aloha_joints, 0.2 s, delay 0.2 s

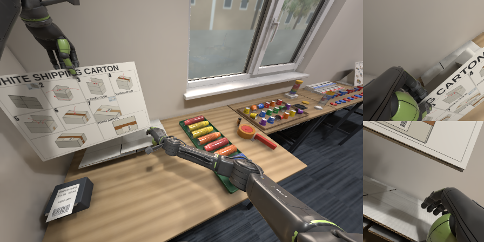R joints 55 8 -74 72 0 -30 76, 613 135 97, 36 47 -80, 80 28 53, 66, tips 16 7 124, 21 87 126, 4 87 125, -12 88 122, -28 90 109. L joints 116 28 -68 37 67 -110 23, 577 331 492, -27 -9 -96, -91 -29 28, 0, tips 15 -38 123, 21 -50 125, 4 -50 125, -13 -47 122, -27 -48 109. Torso joints 416. Base. Head -5 38. Camera 109 -6 618, 79 -7 -61, -8 -100 0
[2.031, 0.483, -1.194, 0.654, 1.168, -1.925, 0.393, 0.00, 0.015, -0.038, 0.123, 0.021, -0.050, 0.125, 0.004, -0.050, 0.125, -0.013, -0.047, 0.122, -0.027, -0.048, 0.109, 0.964, 0.138, -1.300, 1.258, 0.007, -0.522, 1.320, 0.68, 0.016, 0.007, 0.124, 0.021, 0.087, 0.126, 0.004, 0.087, 0.125, -0.012, 0.088, 0.122, -0.028, 0.090, 0.109, 0.416, 0.000, 0.000, 0.000, -0.082, 0.659]

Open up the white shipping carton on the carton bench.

[2.033, 0.480, -1.195, 0.649, 1.168, -1.926, 0.391, 0.00, 0.017, -0.070, 0.106, 0.018, -0.024, 0.109, 0.005, -0.047, 0.122, -0.012, -0.043, 0.119, -0.028, -0.049, 0.109, 0.977, 0.122, -1.290, 1.223, 0.002, -0.497, 1.317, 0.83, 0.013, 0.000, 0.125, 0.021, 0.097, 0.126, 0.004, 0.098, 0.125, -0.012, 0.098, 0.122, -0.028, 0.098, 0.106, 0.416, 0.000, 0.000, 0.000, -0.083, 0.659]
